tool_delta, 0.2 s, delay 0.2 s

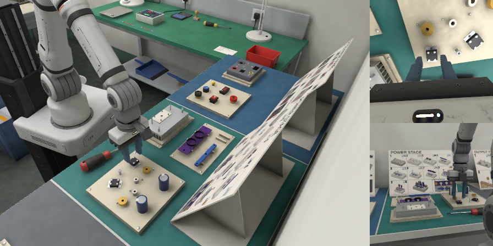R -145 614 567, 0 100 1, -66 0 -75, 36. Camera 671, 2 65 76, 100 -3 0

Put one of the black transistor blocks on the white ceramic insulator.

R500501505500500500500
